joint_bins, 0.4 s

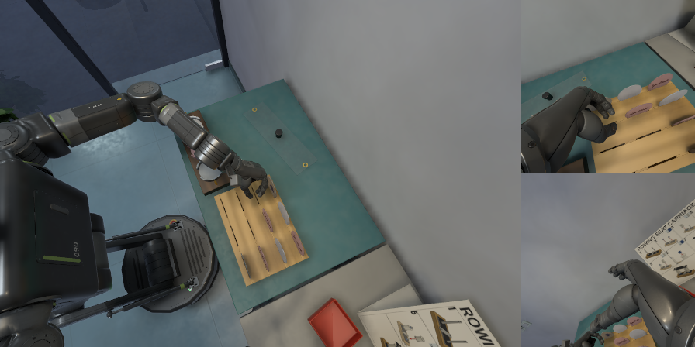R joints 22 59 28 111 -87 61 -109, 462 -370 427, 41 90 -14, 91 -41 0, 96, tips 15 -12 123, 21 106 124, 4 106 125, -13 107 122, -28 104 102. L joints 76 22 -73 93 55 -74 81, 533 -28 122, -15 -39 -91, -98 -5 19, 14, tips 16 -32 124, 24 -61 125, 6 -61 125, -10 -40 66, -22 -39 59. Torso joints 272. Base. Camera 472 -249 840, 13 36 -92, 93 -37 -1

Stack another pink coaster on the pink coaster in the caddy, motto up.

128 128 128 129 128 128 129 255 128 128 128 128 128 128 128 128 128 128 128 128 128 128 128 125 101 122 107 103 148 133 38 128 128 128 128 128 128 128 128 128 128 128 128 128 128 128 128 128 128 128
